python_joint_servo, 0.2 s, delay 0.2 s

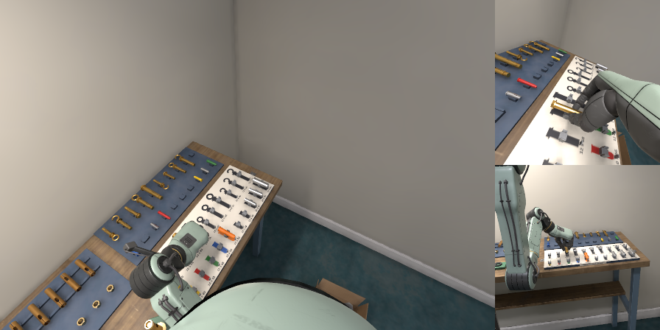R joints -66 -10 131 -38 -98 75, 347 287 53, 13 24 -96, 95 -31 5, 0, tips 20 42 148, 22 69 150, 8 54 75, -13 52 68. Torso joints 663. Base. Camera 105 21 790, 63 18 -76, 27 -96 0
arm.servo_j([-1.147, -0.177, 2.287, -0.671, -1.710, 1.314])
arm.gripper.move(0.000)
arm.move_thumb(0.020, 0.042, 0.148)
arm.move_index(0.022, 0.069, 0.150)
arm.move_middle(0.008, 0.054, 0.075)
arm.move_ring(-0.013, 0.052, 0.068)
torso.move(0.663)
base.move(0.000, 0.000, 0.000)

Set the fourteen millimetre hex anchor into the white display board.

arm.servo_j([-1.149, -0.191, 2.256, -0.675, -1.683, 1.355])
arm.move_thumb(0.023, 0.054, 0.144)
arm.move_index(0.024, 0.057, 0.146)
arm.move_middle(0.008, 0.053, 0.076)
arm.move_ring(-0.013, 0.051, 0.068)
